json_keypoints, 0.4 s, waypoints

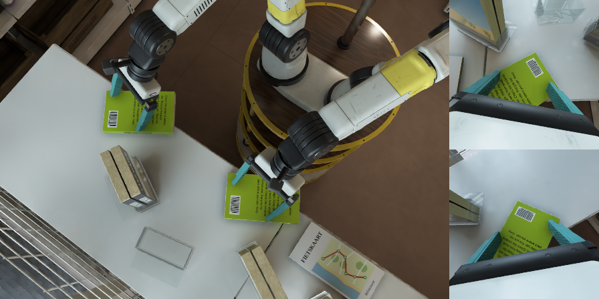R 559 -351 37, 49 -16 -86, -30 -95 0, 110. L 561 46 37, 50 -11 -86, -20 -98 0, 110. Camera 680 49 939, -19 -14 -97, -57 82 -1
{"right": {"points": [500.6, -332.6, 140.4, 578.8, -289.3, 37.3, 539.7, -413.1, 37.4]}, "left": {"points": [501.2, 58.5, 140.4, 548.1, -17.7, 37.4, 574.6, 109.3, 37.3]}}

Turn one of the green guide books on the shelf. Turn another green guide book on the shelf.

{"right": {"points": [499.4, -349.2, 131.7, 559.0, -283.6, 27.9, 560.2, -413.6, 27.8]}, "left": {"points": [503.0, 42.7, 132.9, 567.6, -17.5, 28.8, 558.2, 111.9, 29.1]}}
